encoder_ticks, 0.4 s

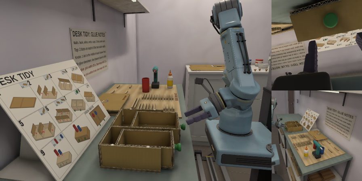R joints -36 19 44 139 -119 85 -53, 319 312 938, 89 3 -46, -1 100 4, 62. Torso joints 404. Base. Camera 381 976 1205, 18 -95 -26, -98 -18 -3
1637,2269,2551,3627,693,3021,1446,62,404,0,0,2048

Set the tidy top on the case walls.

1804,2184,2555,3614,802,2830,1528,62,404,0,0,2048
